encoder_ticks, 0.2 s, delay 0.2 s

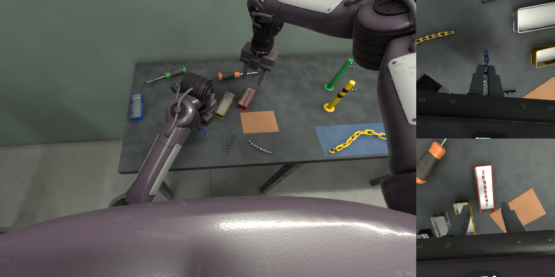R joints 97 15 -124 49 -69 26 -21, 640 -205 901, 0 0 -100, -53 -85 0, 50. L joints 14 -6 -31 97 0 -107 74, 470 -2 856, 8 -1 -100, 68 -73 7, 6. Torso joints 733. Camera 120 -6 1425, 46 -3 -89, -6 -100 0
3156,2219,639,2603,1260,2343,1804,50,2206,1977,1700,3151,2044,828,2894,6,733

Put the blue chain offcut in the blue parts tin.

3156,2219,639,2603,1260,2343,1805,50,2217,2015,1824,3193,1969,821,2697,0,733
